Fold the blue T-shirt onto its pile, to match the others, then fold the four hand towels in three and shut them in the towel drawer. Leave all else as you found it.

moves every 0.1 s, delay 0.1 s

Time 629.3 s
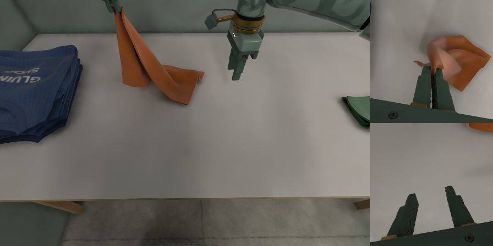C555 R532581356500600500491500600041e580526302 L455541362496594534599500510005e406508295 E500554

hold
R499499499
R495500498500502500500
R489502497500504500500
R481504496500506500500
R476504496500508500500
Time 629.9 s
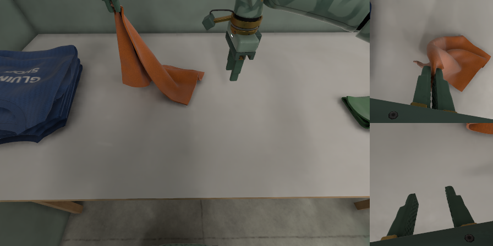C555 R530581356500600500494500600041e579526303 L455541362496594534599500510005e406509295 E500554

R474504495500508500500
R474504495500508500500
R474505495501508500500
R474505495501509500500
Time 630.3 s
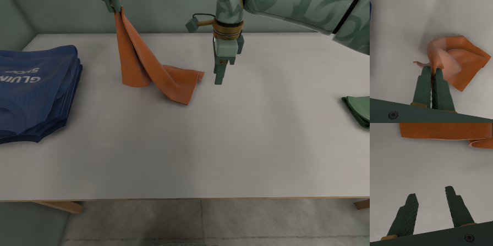C555 R519584354500600500506500600041e572528305 L455541362496594534599500510005e406508295 E500554

R475505495500509500500
R476506495500508500500
R476508496500508500500
R477509496500507501500
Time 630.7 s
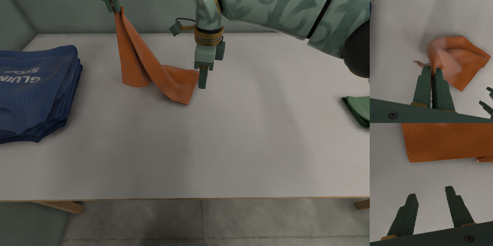C555 R508586352501600500519500598041e564530306 L455541362496594534599500510005e406508295 E500554

R477512496500506501500
R478516496501506500500
R481519497501505500500
R486521497500504500500
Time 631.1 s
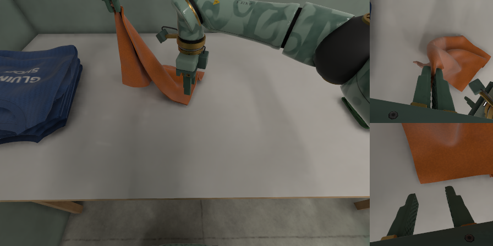C555 R498592351500600500529500596041e555534307 L455541362496594534599500510005e406508295 E500554

R493522498500503500500
R498523499
R500520500
R500514500
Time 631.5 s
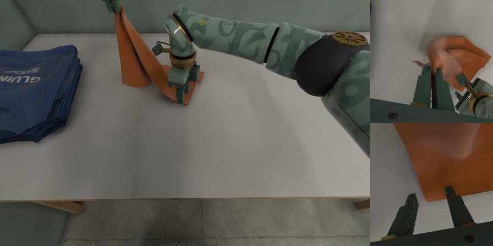C555 R495602350500600500533500594041e551540306 L455541362496594534599500510005e406508295 E500554

R500507499
hold
hold
hold
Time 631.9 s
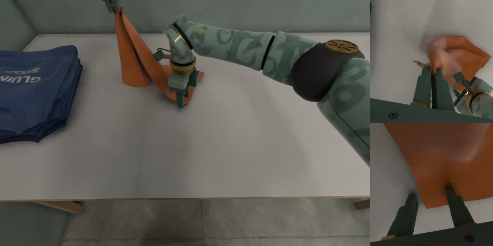C555 R495605351500600501533499594041e551542307 L455541362496594534599500510005e406509295 E500554

R500503499499500500493
hold
hold
R500502498500500501493
hold
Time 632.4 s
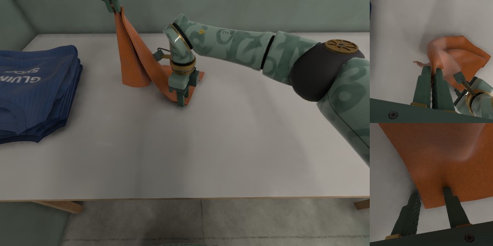C555 R495605351501600501533499594034e551542306 L455541362496594534599500510005e406509295 E500554

R500503498499500500493
hold
R500503499499500500493
hold
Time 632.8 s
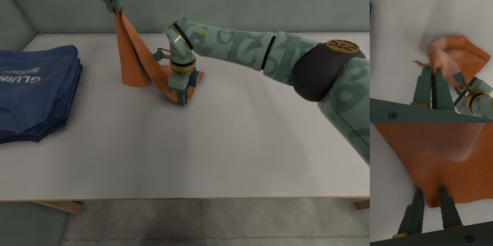C555 R494605351500600501533499594023e551543307 L455541362496594534599500510005e406509295 E500554

R501503500499500500493
hold
R501503500500500500495
hold
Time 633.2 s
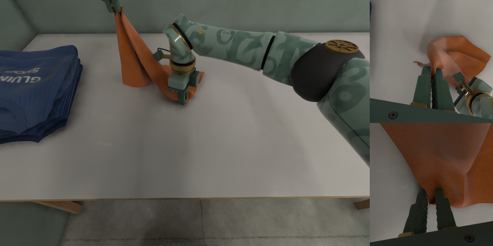C555 R494605350500600500533500594013e551543307 L455541362496594534599500510005e406509295 E500554

R501503501500500500496
hold
R501504500
hold
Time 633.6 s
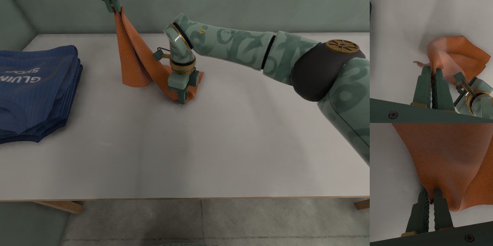C555 R494605351500600500533500594009e551542307 L455541362496594535599500510005e406509296 E500554

R501504500500499499497
hold
R501504500500500500497
hold
R501504500499500500497
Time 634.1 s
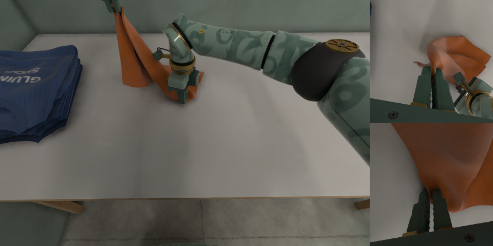C555 R494605351500600501533499594006e551542307 L455541362496594534599500510005e406509296 E500554

hold
hold
R504498501501500500500 L499499501500503501500
R506490502502499499500 L497498502500507503500
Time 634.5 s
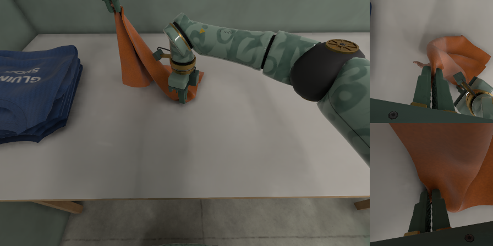C555 R494604351500600500533500594005e551542307 L455541362496594535599500510005e406509296 E500554

R509479505503498499500 L496496502501512505500
R510470506504497499500 L495495502501516506500
R511466506504497500500 L494494501501517506500
R511467506504497500500 L494495502500517506500
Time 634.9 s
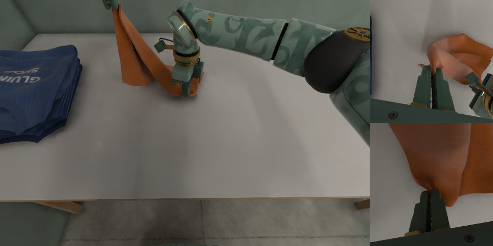C555 R498595353500600505530495595004e556535307 L453540363497593536599507490005e404510295 E500554

R510467506504497500500 L494496503500518507500
R511466506504497499500 L494495503501518507500
R511466506504497499500 L494495502501517507500
R511467506504496500500 L495495502501517506500
